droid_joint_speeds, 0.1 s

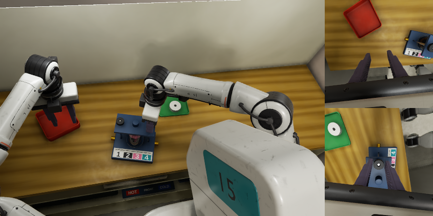R joints 133 -10 -131 70 -30 72 167, 463 54 172, 0 0 -100, -91 41 0, 34. L joints 129 49 -119 83 -66 95 -148, 495 341 216, 0 0 -100, 6 -100 0, 48. Torso joints 337. Camera 43 187 990, 50 -19 -85, -19 -98 11

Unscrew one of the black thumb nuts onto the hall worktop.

[0.00, 0.00, 0.00, 0.00, 0.00, 0.00, 0.00, 1.00, 0.00, 0.00, 0.00, 0.00, 0.00, 0.00, 0.00, 0.62, 0.000]
